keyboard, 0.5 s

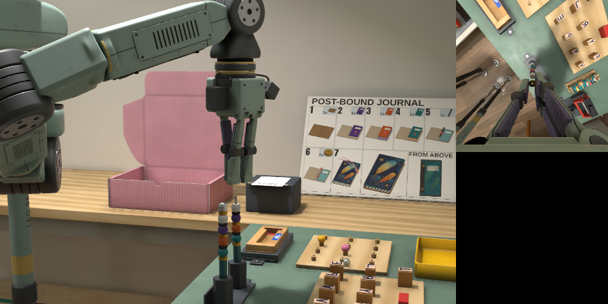R 11 174 985, 0 100 0, 63 0 -78, 11. Camera 369, 0 14 99, 100 0 0

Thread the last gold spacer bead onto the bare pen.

> f7 s1 x3
